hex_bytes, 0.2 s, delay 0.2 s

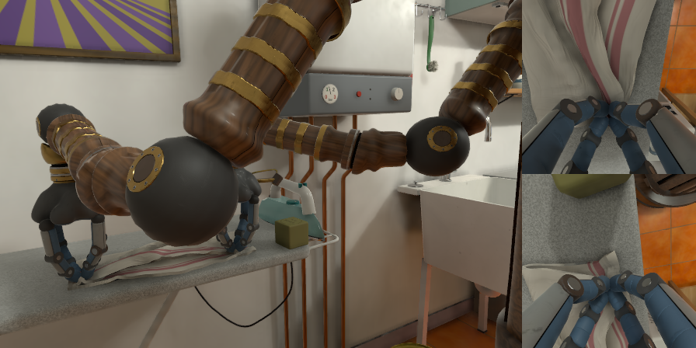R -72 275 733, 0 100 0, -50 -1 -86, 1, tips 0 -10 179, 12 1 178, -1 10 179, -15 1 177. L -366 273 613, 0 100 0, 95 0 -33, 5, tips 0 11 179, 12 0 179, 0 -14 180, -13 -1 179. Camera 1181, -1 15 99, 100 4 0

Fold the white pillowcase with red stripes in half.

8047F27D7800800800FFF8008008008008008008008008008008008007FD8007D5800800800FFF800800800800800800800800800800800800
